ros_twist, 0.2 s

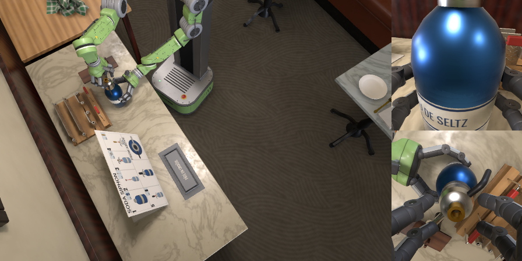R 602 33 1046, -1 0 -100, 96 27 -1, 48, tips 19 -32 146, 18 31 146, -18 31 146, -18 -32 146. L 595 36 887, 97 -16 -17, -16 -99 0, 82, tips 18 49 147, 18 -49 147, -18 -49 147, -18 50 147. Base. Camera 872 798 2180, -27 -20 -94, -60 80 0

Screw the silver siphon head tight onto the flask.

right_twist: {linear: {x: 0.001, y: 0.007, z: -0.002}, angular: {x: 0.00, y: 0.00, z: 2.00}}
right_gripper: {position: 0.049}
right_thumb: {thumb_x: 0.000, thumb_y: 0.000, thumb_z: 0.000}
right_index: {index_x: 0.000, index_y: 0.000, index_z: 0.000}
right_middle: {middle_x: 0.000, middle_y: 0.000, middle_z: 0.000}
right_ring: {ring_x: 0.000, ring_y: 0.000, ring_z: 0.000}
left_twist: {linear: {x: 0.000, y: 0.000, z: 0.000}, angular: {x: 0.00, y: 0.00, z: 0.00}}
left_gripper: {position: 0.067}
left_thumb: {thumb_x: 0.000, thumb_y: 0.000, thumb_z: 0.000}
left_index: {index_x: 0.000, index_y: 0.000, index_z: 0.000}
left_middle: {middle_x: 0.000, middle_y: 0.000, middle_z: 0.000}
left_ring: {ring_x: 0.000, ring_y: 0.000, ring_z: 0.000}
cmd_vel: {linear: {x: 0.000, y: 0.000}, angular: {z: 0.00}}
